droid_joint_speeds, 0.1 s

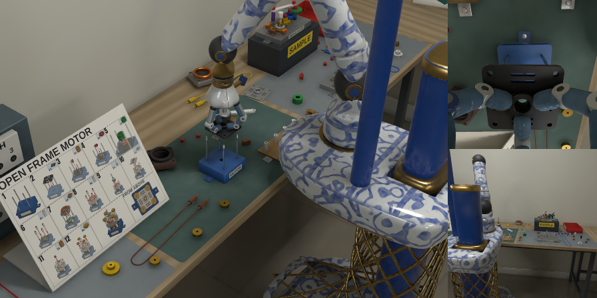R joints -26 18 2 128 -2 33 -120, 371 162 147, 1 0 -100, -85 52 -1, 21, tips 0 -20 132, 18 11 132, -13 7 131. Torso joints 579. Base. Camera -576 1361 1257, 49 -62 -61, -79 -62 0

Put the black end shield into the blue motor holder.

[-0.03, 0.01, 0.01, 0.04, -0.01, -0.06, 0.05, 0.95, 0.000, 0.000, 0.000, 0.000, 0.000, 0.000, 0.000, 0.000, 0.000, 0.000, 0.000, 0.000, 0.00]
